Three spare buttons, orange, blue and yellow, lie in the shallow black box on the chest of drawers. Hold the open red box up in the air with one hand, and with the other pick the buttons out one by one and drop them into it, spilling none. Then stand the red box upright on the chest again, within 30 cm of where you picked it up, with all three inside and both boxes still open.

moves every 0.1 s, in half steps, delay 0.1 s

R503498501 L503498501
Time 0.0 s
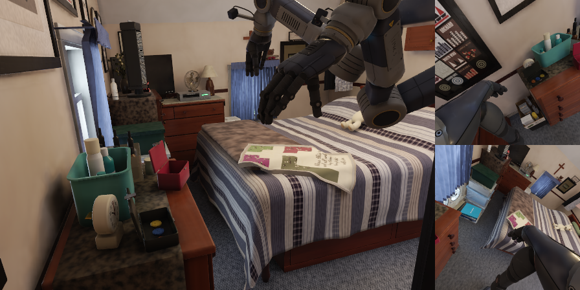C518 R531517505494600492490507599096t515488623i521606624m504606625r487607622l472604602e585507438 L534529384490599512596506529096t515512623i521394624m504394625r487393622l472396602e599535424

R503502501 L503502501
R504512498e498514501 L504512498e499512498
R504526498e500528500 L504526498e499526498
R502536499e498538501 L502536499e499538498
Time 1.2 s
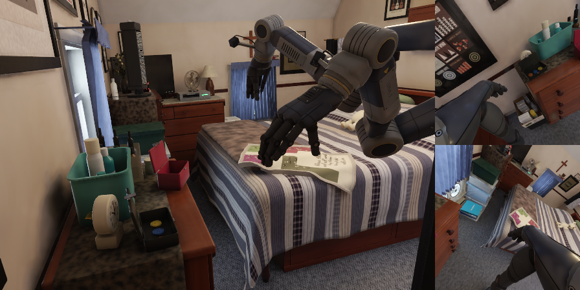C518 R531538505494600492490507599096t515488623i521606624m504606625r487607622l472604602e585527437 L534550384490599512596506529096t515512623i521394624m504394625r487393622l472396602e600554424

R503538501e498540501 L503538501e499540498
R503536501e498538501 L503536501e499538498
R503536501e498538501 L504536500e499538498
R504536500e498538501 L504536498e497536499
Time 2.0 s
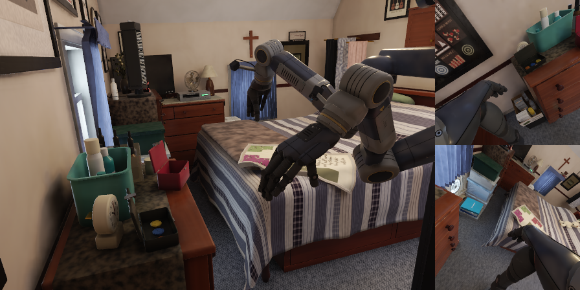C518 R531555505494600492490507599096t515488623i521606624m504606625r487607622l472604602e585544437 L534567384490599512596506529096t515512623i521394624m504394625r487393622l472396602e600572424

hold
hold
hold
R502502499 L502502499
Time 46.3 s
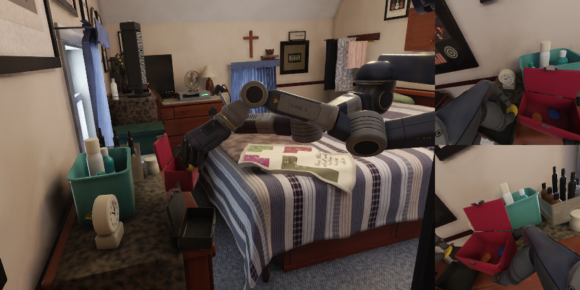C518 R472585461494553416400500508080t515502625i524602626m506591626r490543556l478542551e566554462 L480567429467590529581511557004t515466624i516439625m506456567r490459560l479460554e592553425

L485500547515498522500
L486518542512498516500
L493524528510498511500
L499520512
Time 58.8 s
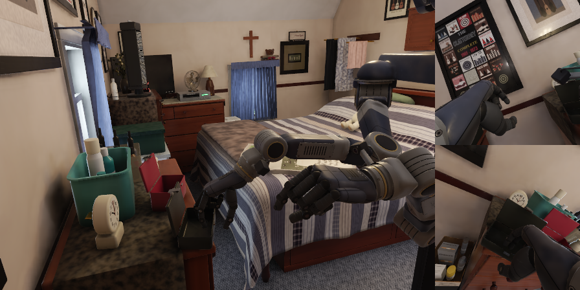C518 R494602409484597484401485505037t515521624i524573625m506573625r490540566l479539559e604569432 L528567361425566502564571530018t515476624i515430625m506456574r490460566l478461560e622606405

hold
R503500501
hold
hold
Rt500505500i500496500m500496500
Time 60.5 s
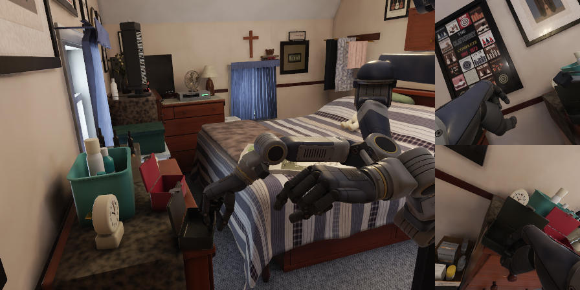C518 R494603409484597484401485505007t515536624i524558626m506557625r490540566l479539559e604570432 L528567361425566502564571530018t515476624i515430625m506456574r490460566l478461560e622606405

Rt500505500i500501500m500501500
Rt500505500m500502500
Rt500506498i499496499m500496498r500501499
Rt502518492i498490497m499489495r500500497l500501498
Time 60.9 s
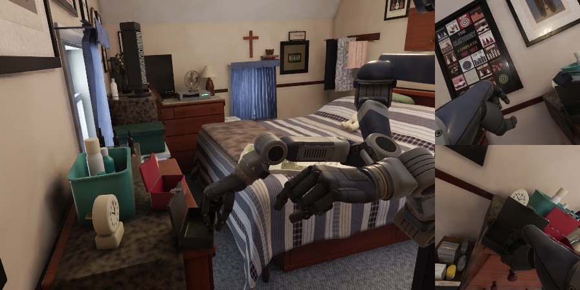C518 R494603409484597484401485505002t515541625i524559625m506556626r490540566l479539559e604570432 L528567361425566502564571530018t515476624i515430625m506456574r490460566l478461560e622606405

Rt504528485i497485494m499483492l501500497
R501498502501500502500t504530484i498486494m499483491r500500497l501501497
R504494503500500504500i498486494r500500497l501501498
R502488504500500509500m498483491r500500497l501501498
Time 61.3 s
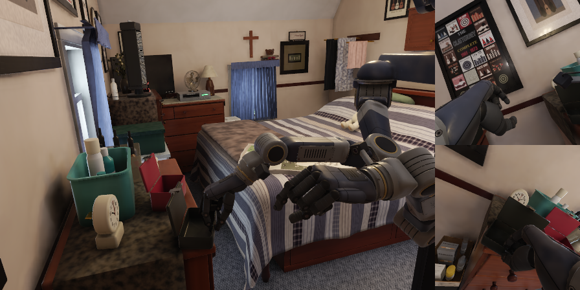C518 R494603409483597484401484505000t516543623i523555625m505554625r490540563l479540556e604570432 L528567361425566502564571530018t515476624i515430625m506456574r490460566l478461560e622606405

R495482504500496513500r500500497l500500498
R485478505501492515500r500500497l500500498
R470482507500484513500
R457486512501478511500i496485493r500501497l500501498
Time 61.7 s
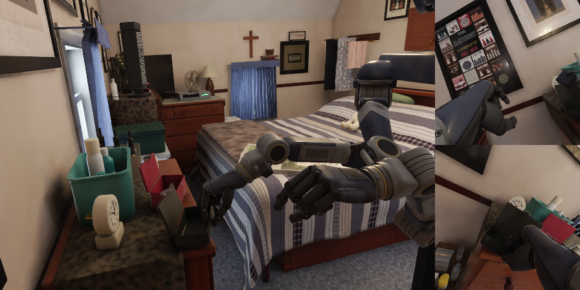C518 R491600409475596484403475501000t516543623i524556625m506554626r490540560l479540554e606572432 L528567361425566502564571530018t515476624i515430625m506456574r490460566l478461560e622606405

R445488515499476507500
R441492517497474504500
R443496516498474501500t502527485i498483492r499501499l500501498e427470532
R446500512500474500500e426466539
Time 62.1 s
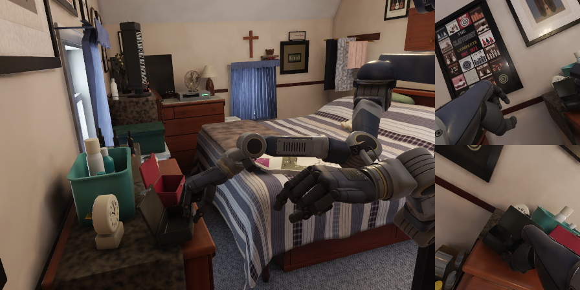C518 R479599412476595479406472483000t516544623i522558625m506554626r491541557l479541552e595569437 L528567361425566502564571530018t515476624i515430625m506456574r490460566l478461560e622606405

R453502509501478497500
R462508509501484493500t502527486i497483493r500502499
R476512505501490488500
R488512503503494488500
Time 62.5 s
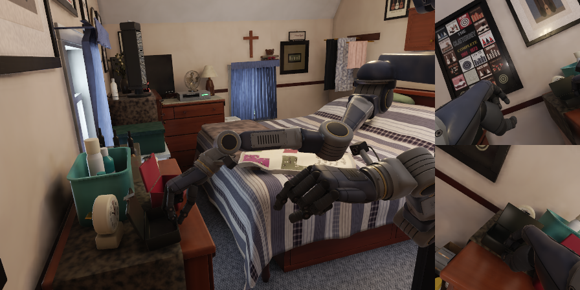C518 R470601413483596477408477469000t516543623i524556625m506554626r490542556l478542551e580563446 L528567361425566502564571530018t515476624i515430625m506456574r490460566l478461560e622606405

R497508504504496489500
R501506502503498492500
hold
R504500503i496486493
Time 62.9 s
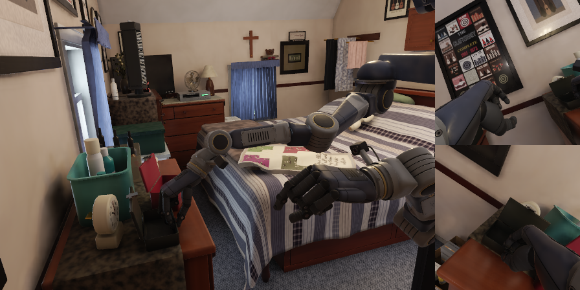C518 R469603413491597479407484466000t516542623i524555625m506553625r490543556l478542551e573558453 L528567361425566502564571530018t515476624i515430625m506456574r490460566l478461560e622606405

hold
hold
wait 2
R505498502
hold
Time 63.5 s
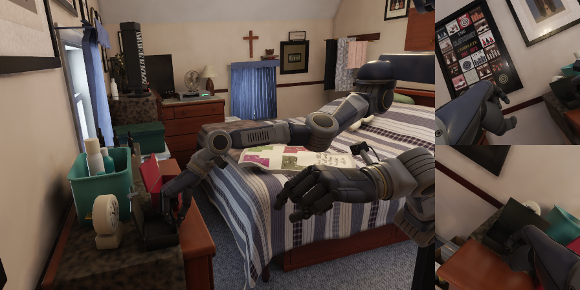C518 R469603413491597479407484466000t516542623i522555624m506553625r490543556l478542551e572558453 L528567361425566502564571530018t515476624i515430625m506456574r490460566l478461560e622606405

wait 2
Rt500515494i499493497m499491495
Rt500499500i500499500m500499500
R505496502t500499500i500501500m500501500
R504494503t500498500i500503500m500503500
R504488503t500497500i500504500m500504500
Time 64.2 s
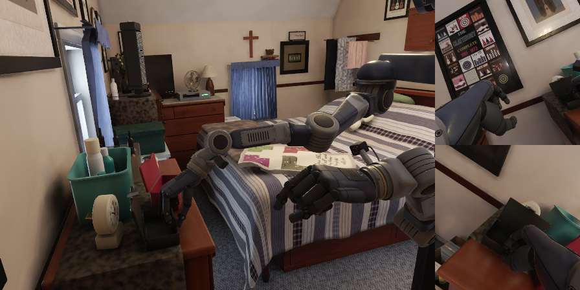C518 R469603413491597479407484466000t516540624i523556625m506554626r490543556l478542551e573558453 L528567361425566502564571530018t515476624i515430625m506456574r490460566l478461560e622606405

R506478504t500491500i500509500m500510499r500499502l500499501
R511464504499500503500t500482500i500517500m500517499r500500504l500498505
R517454503497500508500t500476501i501523501m500518500r500499504l500499504
R530452508493500514500t500478500i501520500m500520500r500498506l501498504
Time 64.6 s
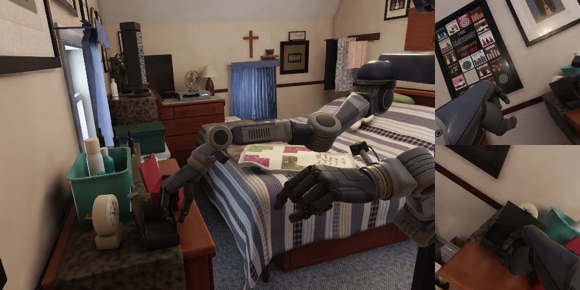C518 R470597414490597478407483466026t516528624i523570625m506568625r490542559l478540553e576558448 L528567361425566502564571530018t515476624i515430625m506456574r490460566l478461560e622606405

R545456512492500521500i501510500r500498505l501499504
R555460514490500527500m500508500r500499504l501499504e577536444
R561460518488500530500e582540453
R563462521489500532500r500500502l500500502e582550468
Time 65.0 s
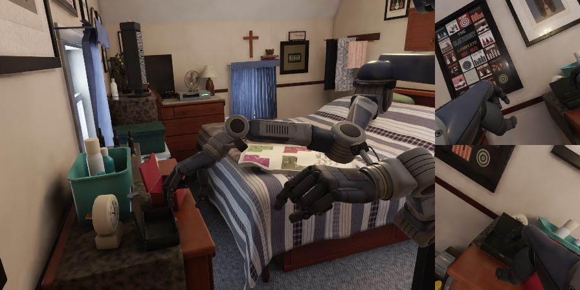C518 R477588415476593473411468468058t515511624i524584625m506584625r490540564l479539558e588563439 L528567361425566502564571530018t515476624i515430625m506456574r490460566l478461560e622606405

R563462521489500534500e576554482
R560464520489500532500e568556494
R555466518488500530500e559554503
R542474514491498522500
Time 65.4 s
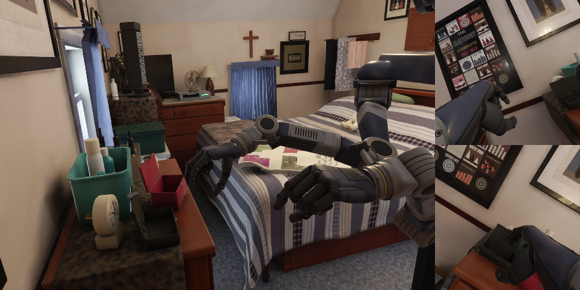C518 R491579420451580465424441472060t515510624i524584625m506584625r490540566l479539560e609578434 L528567361425566502564571530018t515476624i515430625m506456574r490460566l478461560e622606405

R528484509493498514500
R515492504497500508500
hold
hold
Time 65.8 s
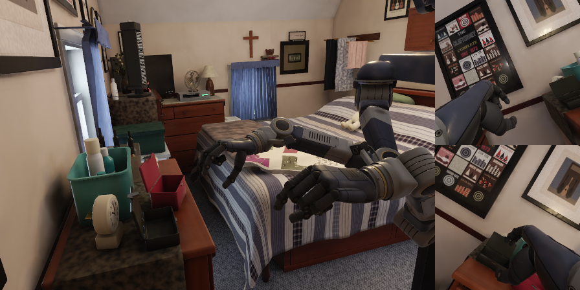C518 R496575421444573462430433474060t515510624i524584625m506584625r490540566l479539560e613582435 L528567361425566502564571530018t515476624i515430625m506456574r490460566l478461560e622606405

hold
hold
hold
R500498500
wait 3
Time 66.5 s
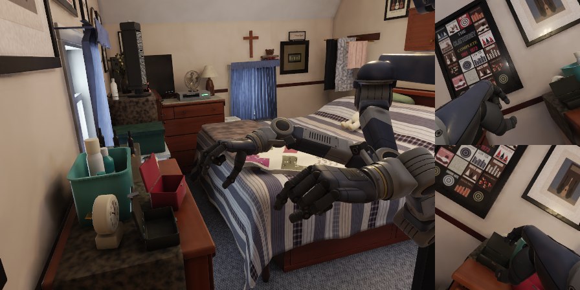C518 R496575421444573462430433474060t515510624i524584625m506584625r490540566l479539560e612582435 L528567361425566502564571530018t515476624i515430625m506456574r490460566l478461560e622606405

hold
hold
hold
hold
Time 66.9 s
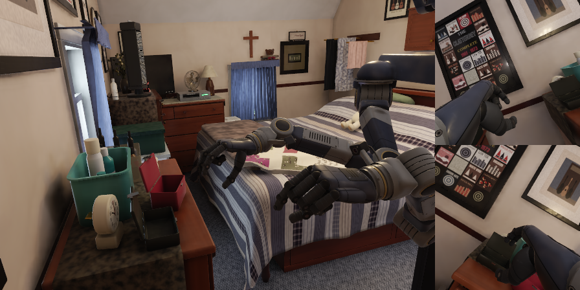C518 R496575421444573462430433474060t515510624i524584625m506584625r490540566l479539560e612582435 L528567361425566502564571530018t515476624i515430625m506456574r490460566l478461560e622606405

hold
hold
hold
hold
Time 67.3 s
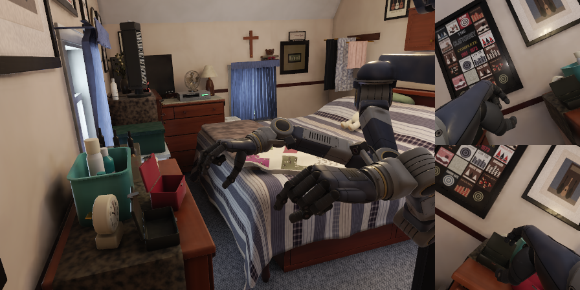C518 R496575421444573462430433474060t515510624i524584625m506584625r490540566l479539560e612582435 L528567361425566502564571530018t515476624i515430625m506456574r490460566l478461560e622606405

done
